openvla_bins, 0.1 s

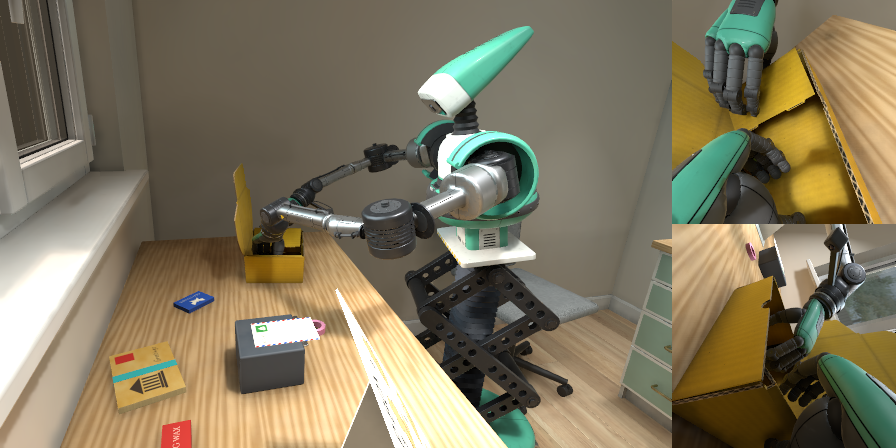R -195 41 1261, -64 77 1, -1 1 -100, 46, tips 12 15 124, 21 76 125, 4 77 124, -12 78 122, -27 79 109. L -174 122 1154, -4 95 31, 34 30 -89, 45, tips 14 -15 124, 20 -75 125, 4 -75 125, -12 -77 122, -27 -79 109. Base. Camera 495, 5 -95 -31

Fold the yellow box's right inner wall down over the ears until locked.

128 129 129 135 127 132 0 129 132 126 128 123 127 128 124 128 128 127 128 128 127 128 128 128 128 128 128 128 121 128 128 128 128 128 128 128 128 128 128 128 128 128 128 128 128 128 128
